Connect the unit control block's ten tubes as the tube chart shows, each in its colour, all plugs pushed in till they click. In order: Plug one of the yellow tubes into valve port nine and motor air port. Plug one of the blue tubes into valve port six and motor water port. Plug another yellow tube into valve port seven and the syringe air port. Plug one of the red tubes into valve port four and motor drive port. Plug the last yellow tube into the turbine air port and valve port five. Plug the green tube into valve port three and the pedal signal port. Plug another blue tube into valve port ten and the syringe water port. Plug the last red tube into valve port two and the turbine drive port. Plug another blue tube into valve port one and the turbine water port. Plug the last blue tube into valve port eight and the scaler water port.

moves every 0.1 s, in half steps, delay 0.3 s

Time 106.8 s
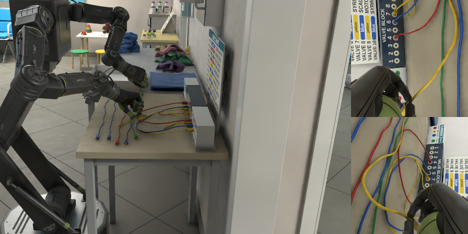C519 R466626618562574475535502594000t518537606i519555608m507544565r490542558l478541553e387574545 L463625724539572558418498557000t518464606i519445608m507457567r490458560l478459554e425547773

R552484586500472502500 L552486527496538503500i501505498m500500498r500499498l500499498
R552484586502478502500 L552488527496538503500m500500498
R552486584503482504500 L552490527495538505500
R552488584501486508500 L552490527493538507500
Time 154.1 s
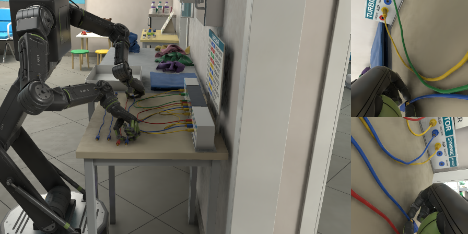C519 R456642592503584446600499504001t517534606i519555608m507544574r490540566l479539559e387590556 L449642731473584547413500451000t517465605i519442607m507457573r490459565l479461559e427567762

Rt501502500i500499500 Li501504499m500500497r500500497l500500498
Rt501505498i501497498m500500498r500501498l500501498 Li501505499m500500497l500500498
Rt501507497i501495497m500500497r500500497 Lt501496498m500500497r500499497l500500498
R496504499t501507497i501494497m500500497l501500497 L496502503
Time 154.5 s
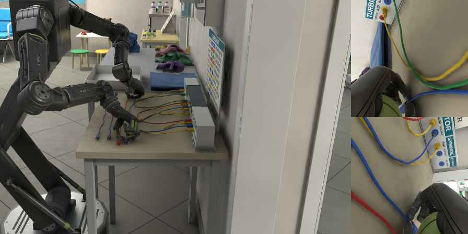C519 R456642592503584446600499504000t517532606i519551607m507544574r490540566l479539559e387590556 L449642730473584547413500451000t518463605i519444606m507457569r490460561l479460556e427567762

R497504496m500500497r500500497l501500498 L495504505t500495498m500500497r500499498l500499498
R497504494m500500497r500500497l501500498 L493504505
Rm500500497r500500497l500500498 Li500505498m500499498r499499498
hold
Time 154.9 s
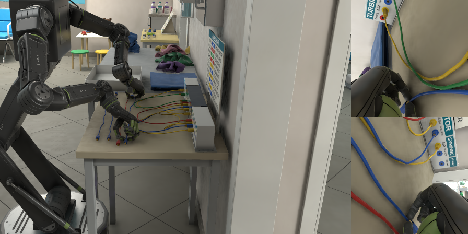C519 R456642592503584446600499504000t517534607i519552607m507544571r490540563l479540557e387590556 L449642731473584547413500451000t518463605i519444607m507456565r490459558l479460553e427567762

Ri501493497m500500497r500500497l500500498 Lr500499499l500499499
hold
R497502494i501495497
Rt501503498i500501499m500500503r500500502l500500502
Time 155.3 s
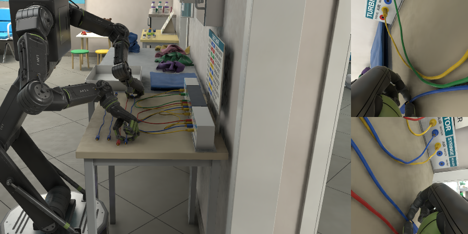C519 R456642592503584446600499504000t518534607i519552607m507544568r491540560l479540554e387589555 L449642731473584547413500451000t517463606i519444607m507456563r490458556l478459552e427567763

R495500497t500499500i499507500m500499507r499501505l500499503
R495498497t500498501i499509501m500499507r499500505
R498496498t499497501i498509501m499500505l500500502
R498494500t499497500r500500502l500500502
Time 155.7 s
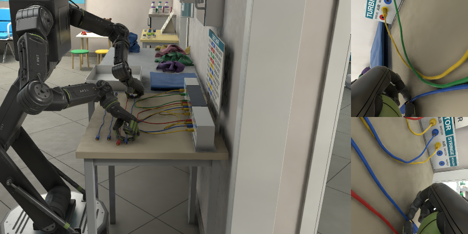C519 R455642592503584446600500504000t518535606i520553607m507544568r491540559l479540554e387589555 L449642731473584547413500451000t517463606i519444607m507456563r490458556l478458551e427567763

R498488500i499502500r500500502
R500476500i500499500r500500502l500500502
R500468498i500499500r500500502l501500502
R499462490t500501500
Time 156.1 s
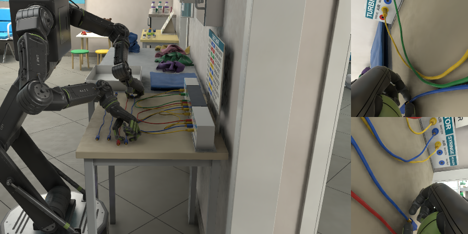C519 R455641591502584446600500504007t517532606i518563608m506543574r490540564l478539558e386589555 L449642731473584547413500451000t517463606i519444607m507456563r490458556l478458551e427567763

R500460484
R502460484e507472481
R500470488
R499484494
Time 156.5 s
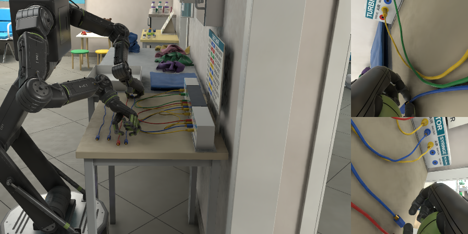C519 R455634590503584446600500504006t517532606i518562608m506543574r490540566l479539559e387587553 L449642731473584547413500451000t517463606i519444607m507456563r490458556l478458551e427567763

hold
hold
R493534521500492500500
R491564536500486500500
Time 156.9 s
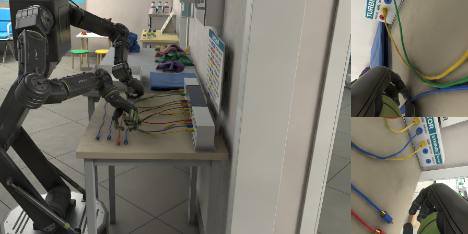C519 R456630587502584446600500504006t517532606i518562608m506543574r490540566l479539559e387582550 L449642731473584547413500451000t517463606i519444607m507456563r490458556l478458551e427567763

R492556527498490500500
R495532511
R499516504
R498510502
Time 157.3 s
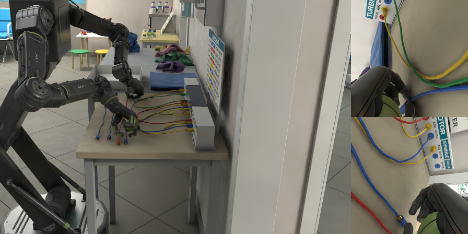C519 R455640592505584446599500510006t517532606i518562608m506543574r490540566l479539559e386587553 L449642731473584547413500451000t517463606i519444607m507456563r490458556l478458551e427567763

hold
R496504503t501500500
hold
hold
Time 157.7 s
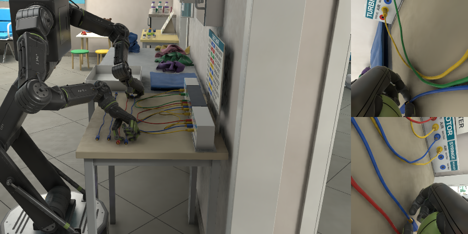C519 R455642592506583445599500510005t517532606i518562607m506543574r490540566l479539559e386588554 L449642731473584547413500451000t517463606i519444607m507456563r490458556l478458551e427567763

R496502503
R495500505t500504501i500496501
hold
Rt500504500i501495500
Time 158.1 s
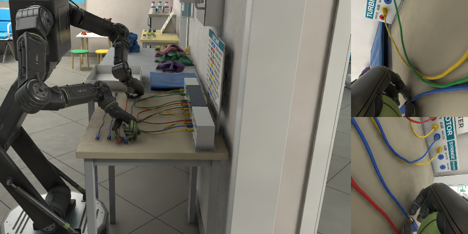C519 R455642592506584445599500510005t517532606i518562607m506543574r490540566l479539559e386588554 L449642731473584547413500451000t517463606i519444607m507456563r490458556l478458551e427567763

Ri501495500
Ri500495500
Rt500501500i500495500
Rt500497500i500495500
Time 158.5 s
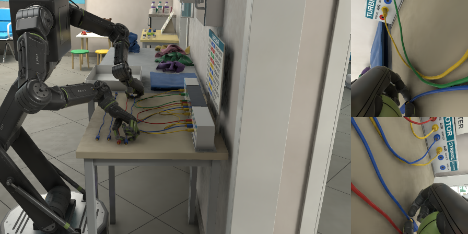C519 R455642592506584446599500511000t517536607i518558608m506543574r490540566l479539559e386588554 L449642731473584547413500451000t517463606i519444607m507456563r490458556l478458551e427567763

Rt500500499i500498499
Rt501504498i501496498m500500498r500501498l500501498
Rt501507497i501495497m501500497r500500497l501500497
Rr500500497l501500497
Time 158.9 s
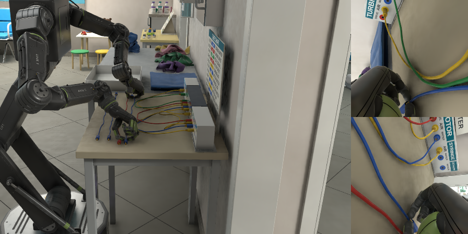C519 R455642593506584446599500511000t517535607i519554608m506543574r490540566l479539559e386588554 L449642731473584547413500451000t517463606i519444607m507456563r490458556l478458551e427567763

R496502499i501494497m500500497r500500497l501500497
R497502496m500500497r500500497
Rm500500497r500500497l500500498
R497502496500500500500m500500497r500500497l500500498
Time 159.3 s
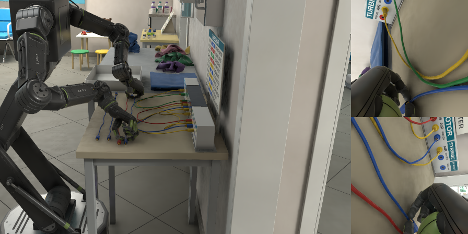C519 R455642592506584446599500511000t517536606i519555607m507543571r490540563l479539556e386588554 L449642731473584547413500451000t517463606i519444607m507456563r490458556l478458551e427567763

hold
Rm500500497r500501497l500501498
L496502503500502500500
R498500498498498500500 L500500502502508502500
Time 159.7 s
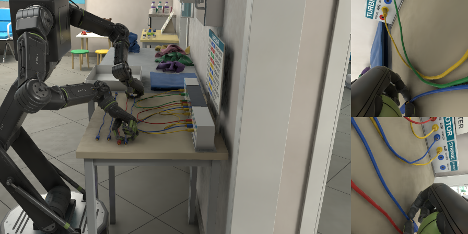C519 R455642592506584446599500511000t517536606i519554607m507543567r490540560l479539554e386588554 L449642731473584547413500451000t517463606i519444607m507456563r490458556l478458551e427567763

R500496498494496501500t501506497i501495498m500501498r500501499l500501499 L504496499505514505500t501495498m500499500r499499500
R504494499494494499500 L509490495507524507500
R508490501494490497500t501505498i501496498r499501499l500501499 L515486490507534507500t501496498i501504498
R506486503494490497500t500503499i500497499m500500501r499501500l500500501 L514484486507536507500t500498499i500502499m500500501r500500501l500500501
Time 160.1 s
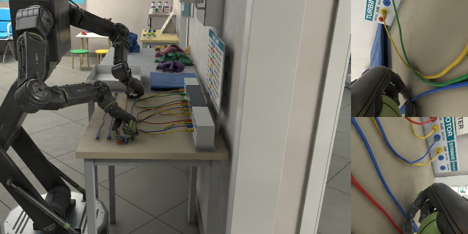C519 R455642592507583445599500512000t517536606i519554607m507543565r490541557l479540552e385587553 L449642731474583549411499454000t517463606i519444607m507455563r490457556l478458551e427566763

R506486503494490499500i500498499m500500502r500501502 L514484486509536505500m500501503r500501502l501501502e515476492
R506488503496490499500m500500503r500500503l501499503 L514484484507536505500m500501504r500501503l501501502e515476490
R508488503496488499500m500500503 L516486482507536505500l501501502e513478492
R510488503494488497500 L516488482509536505500m500500502r500501502e513480490
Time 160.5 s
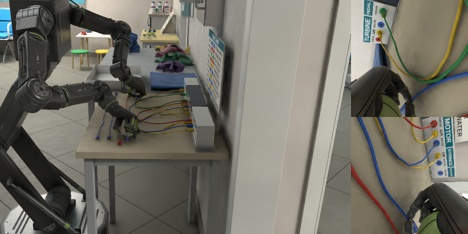C519 R457640592511580442598499518000t517536607i519554608m507544564r490542557l478541552e386587553 L453639729483579559403496477000t517463606i519444607m507455563r490457557l478458552e429563761

R510488501494488497500 L513488480509536505500e513480488
R510488501494488497500 L513488478508536503500e513476490
R510486503494488497500 L515488478508536503500e511480490
R510488503494488497500 L515488476508536503500e511480490
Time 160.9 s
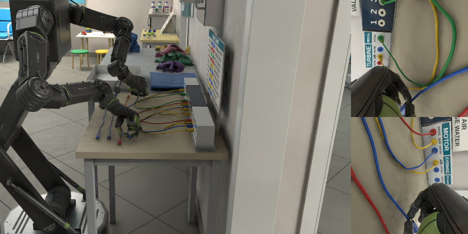C519 R459638593518578439596499527000t517536607i519555608m507544567r490542560l479540554e387585552 L457637725497574567400493504000t517463606i519444607m507456567r490458560l479460554e432558759

R510488503493488495500 L515488474508536503500e509482493
R512486500495486497500 L516488472506536501500e501492504
R514486502500486498500 L516488472503536504500e494496513
R516488502502484498500 L516488470501536504500t501498499l500500501e489502522
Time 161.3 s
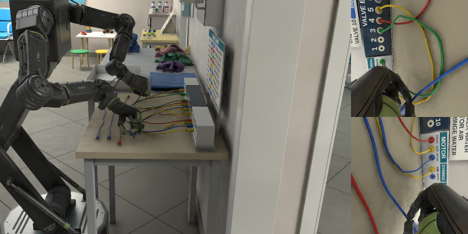C519 R462635593525574438593498536000t517536607i519555608m507544567r490542560l479540554e388584551 L461634720515570570405489531000t517463606i519444607m507456567r490459560l479460554e435554757

R516488500502484498500 L518488467501538504500t501497499e491498519
R518486500504484499500 L517488465499538504500i501503499r500500499l500500499e497484510
R520484499504482499500 L519486463499536504500t500496498m500500499r500499498
R522486499504480497500 L519488461499536504500i501504498m500500498l501499498
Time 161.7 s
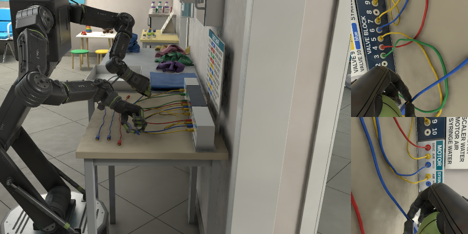C519 R466633593534573441589497546000t517536607i519555608m507544567r490542560l479540554e388580549 L466632712532569566418485555000t517463606i519444607m507456567r490459560l478460554e434553758

R522486499504480497500 L522488457499538504500m500500497r500499498
R524486501504478499500 L524486454501538506500t501496498r500499498l500499498e502488500
R528484500506476499500 L525486448501536506500m500499498r500499498e503494495
R532484500506472499500 L529486444499536504500i501505498e511484480
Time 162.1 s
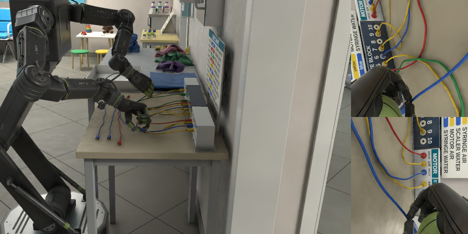C519 R471631593542574448581495558000t517537607i519555608m507544567r490542560l479540554e388575545 L471630703546570554437483576000t517463606i519444608m507456566r490458558l479459553e434549759

R536484499506470497500 L532484435499538504500
R538484499506466497500i501497498m500500501 L535486429499536504500
R542482498506464499500t501503498i501496498 L538484424499532504500
R542482498506464499500t501504498m500500499r500500499l500500499 L538484424499526504500
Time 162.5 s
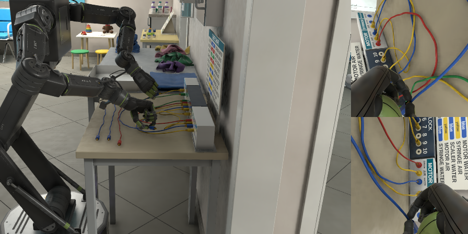C519 R478628593551576459568493573000t517537607i519555608m507544567r490542560l479540554e389568542 L478627690557572540461480590000t518463606i519445608m507455563r490457556l478458551e436545757

R540484501506464499500t501505498i501495498m500500498r500500498l500501499 L536484426499522504500
R533486502506472499500i501495497m500500497r500501498l500501498 L529486444498516502500
R522486501504482497500m500500497r500501498 L517490465
R513492506504486499500i500495498m500501498r500501498 L513494476500504500500i500504497e505508479
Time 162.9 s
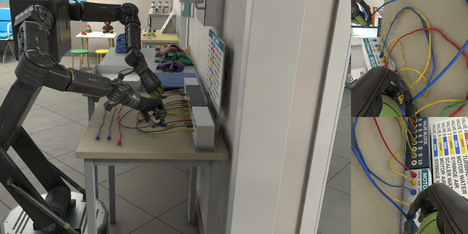C519 R488625593560576477547489588000t518536606i519554608m507544567r490542559l479540553e393561541 L487624673562574527483479596000t518463606i520445608m507455563r490457556l478458551e441540746

R513492504502488500500t500503498i500497498r500500499 L513492476500504500500t500498499i499502498m500501501r500500501l501500501e504514483
R514492502502488500500m500500502r500499501l500500501 L513494474498504500500m500501502r500501502l501501502e504512481
R516490500502486500500m500499503r500499502l501499502 L512492472498504500500m500501503r500501503e505510475
R522488495502484500500m500499503r500499503 L517492465500504502500m500500503r500501502l500501502e504516471
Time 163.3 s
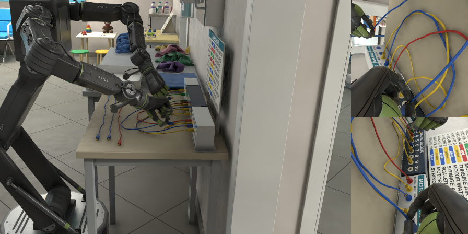C519 R493624594563577489534485593000t518536607i519554608m507545564r490543557l478541552e401553541 L492623664563575523490479597000t518463606i519445608m507455563r490457556l478458551e443538738

R525490495503482504500 L523492461501502506500e503520465
R526488496503480506500 L527490458499502506500e503518461
R532486500503474506500 L534488451499502506500e504508441
R537488503505468507500e559494550 L540488440499500508500e502512423
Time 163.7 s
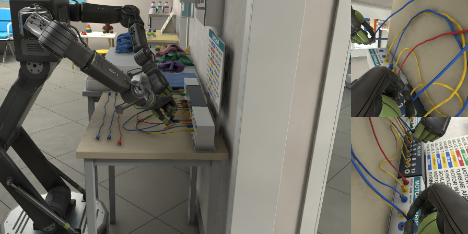C519 R498623594564577498523483596000t517536607i519554608m507544566r490541559l479540554e411540545 L496622656562576521493479598000t518463606i519444608m507456567r490458559l478460554e444541733

R533486506505470507500e546514542 L539484444499500506500e497522432
R521492503503478506500e533520532 L531488463499500506500t501497498i501503498e494534452
R511492505500488502500e521518517 L518492483t501496498i501504498m500500499r500500499l501499499
Re509512507 Lm500500498r500499498
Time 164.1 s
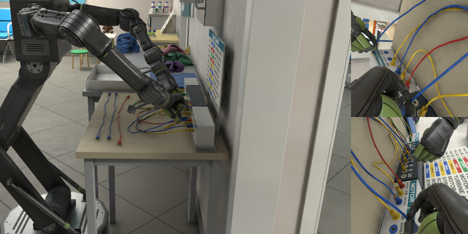C519 R505621594558580514504480598000t517536607i519554608m507544567r490541560l479540554e424533554 L504620644557580520495479598000t518463606i519444608m507456567r490458559l478460554e444544721

R497496505500500500500 Lm500500497l500499498
Lt500498499i500502499m500500499l500500499
Lm500500501r500501501l500500501
Lm500500502l500501502
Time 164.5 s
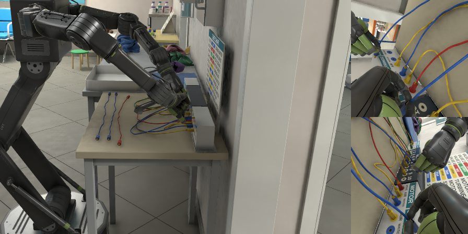C519 R507620594555581519496479598000t517536607i519554608m507544567r490541560l479540554e428536558 L507619641555581520495479598000t518463606i519445608m507456566r490458558l479459553e443548715

Lm500500502r500501502
L496498503
L495498505
hold
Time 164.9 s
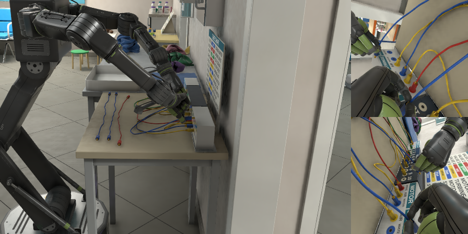C519 R507620594555581519496479598000t517536607i519554608m507544567r490541560l479540554e428536558 L508619641555581520495479598000t518463606i519445608m507456566r490459559l478460554e443548715

hold
hold
R491510505500498502500 L496510501501500506500e495522491
R485526508499496506500e505526505 L494524499500500512500e490542485
R489544510499496510500e510546513 L496542501500500516500e484560472
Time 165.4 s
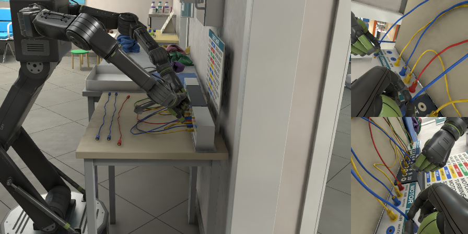C519 R507620594555581519496479598000t517536607i519554608m507544567r490541560l479540554e428536558 L507619641555581520495479598000t518463606i519445608m507456567r490459560l478460554e443548715

R495556507500496512500e517558524 L502550502501500520500e476564455
R497552506499494510500e518558530 L502548502498500518500e477554449
R501536504499496508500e514546526 L500534502500500514500
R498516502 L498516502
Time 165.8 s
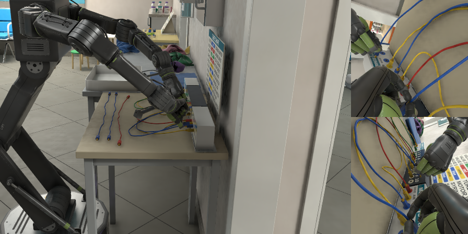C519 R505628596550584521495479598000t517536607i519554608m507544567r490541560l479540554e429541559 L507626641547586520497479598000t518463606i519445608m507456567r490459560l478460554e442556712

hold
hold
hold
hold
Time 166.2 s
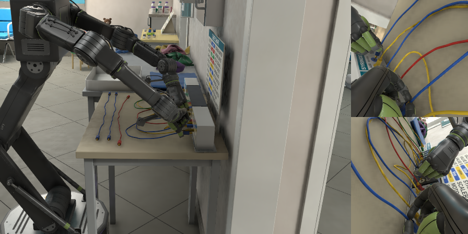C519 R506636596545587521494479598000t517536607i519554608m507544567r490541560l479540554e431549563 L507634641539590520499479598000t518463606i519445608m507456567r490459560l478460554e438563703

hold
hold
L494494503
hold
R498496502
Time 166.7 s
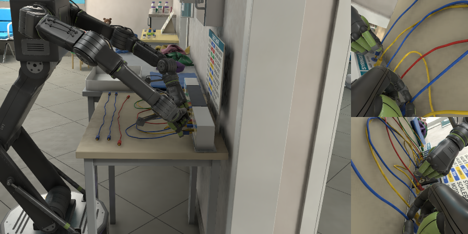C519 R506635596545587521494479598000t517536607i519554608m507544567r490541560l479540554e431549563 L507634641539590520499479598000t518463606i519445608m507456567r490459560l478460554e437563703

L496496503498502500500
hold
L496498503500500500500
R498498502 L498498502
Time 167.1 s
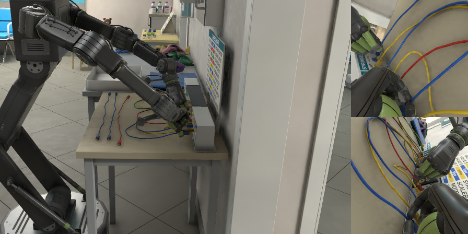C519 R506635596545587521494479598000t517536607i519554608m507544567r490541560l479540554e431549563 L507633641539590520499479598000t518463606i519445608m507456567r490459560l478460554e438563704

R504500501500500498500 L501502504
R508500501 L505502503498498500500
R508496503502502498500e503518508 L505500503
R506496503e501518506 L505498503
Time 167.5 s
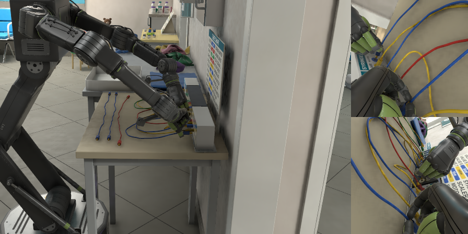C519 R506636596545587521494479598000t517536607i519554608m507544567r490541560l479540554e431550564 L508633641539590519500479598000t518463606i519445608m507456567r490459560l478460554e437563703

R504498501e503518508 L505496503
R506496503e508516513 L506494503501500496500
R510496503e508516517 L509496507501502490500t498498499m500500501
R511494505e506514513 L507496507500502488500t498497499i501503498l501500500
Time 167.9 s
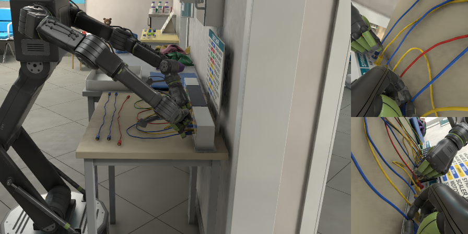C519 R508636595546586521494479598000t517536607i519554608m507544567r490541560l479540554e432552565 L510634641538590519499480598000t518463606i519445608m507456567r490459560l478460554e436563700

Rt500504498i501496498m500500501l500500501 L505496509501502492500i501504498m499500500
Rt500505498m499500500r500500499l500501500 L503496506t498496499m500500498r500499499l500499499
Ri500495498m500500499 Lt497496498m500500497r500499498l500499498
Rt499506498i500495498m500501498r500501498l500501498 Li500505498r500499497
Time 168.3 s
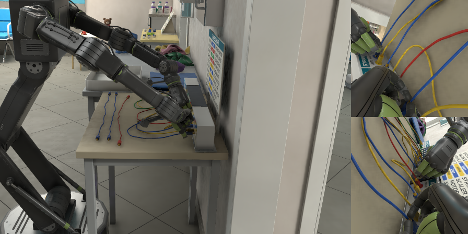C519 R509636596546586522494479598000t519536606i519554608m507544567r490541560l479540554e432555566 L511634641544588519499479598000t519463606i519445607m507456568r490459560l479460554e436564700

R508496499499500496500t499507497i501493497m500501498r500501498 L505496507499500496500t497494497i501506497m500499498
R516496498498504488500t500509495i502492495m500501498r500501498l500500498 L517496510500500486500t498492496i502508495l500500499
R528494498500508482500m500500498r499501498 L528498514501498478500m500500499r499499499
R538492497502508482500m500500498 L536498515501498476500i501507496m500500499
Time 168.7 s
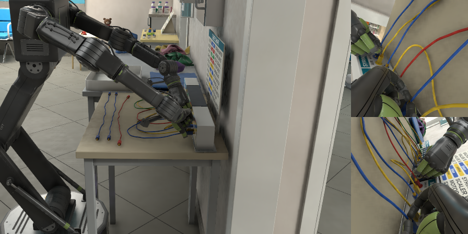C519 R510636596547586522494479598000t519536607i519554608m507544566r490542558l478541553e432555566 L511634641544588519500479598000t519463606i519445608m507456565r490458557l478459552e436564700

R542494498500506486500 L536500515500500484500t498492496i500507497l500499499
R534498497t498509496 L537500517501500490500r500500499
R528500498l500501499 L532500514
R510500499 L511498509
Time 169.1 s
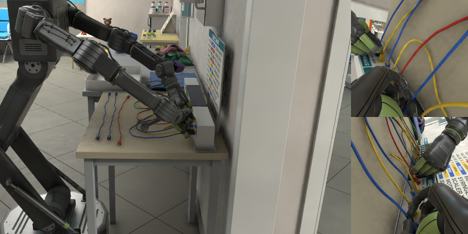C519 R512635596556580521494479598000t520537606i521555607m506545563r490543556l478541551e431557567 L513634641555581519497479598000t521463605i521445606m507455563r490457557l478459552e436565702

R494500499 L495496505
R486500502 L486496504
R484500502 L484496504e503506522
R486498504 Lt499493497i500506497
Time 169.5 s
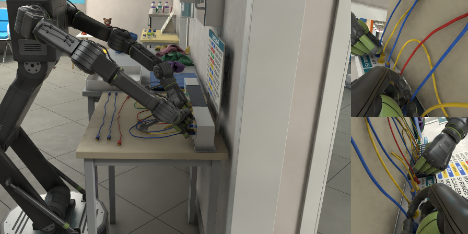C519 R512635596558579520495479598000t520537606i520555607m506545563r489543556l478542551e431558566 L513634641558579519497479598000t521463606i520445606m507455563r490457556l478458551e437566704

Lt499495498i500504498
Lt500497499
R490496503 L492494501t501495498r500500501l501501501
R494494503 L492494501i501505497 B500500500
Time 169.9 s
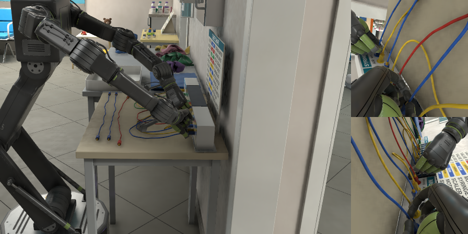C519 R512636596558579519496479598000t517537606i520554608m506545563r489543556l478542551e428555561 L513634641558579520496479598000t518462606i519445608m507455563r490457556l478458551e438566709

hold
R496496503 Lr500500499l500500499
hold
L492496501498500500500
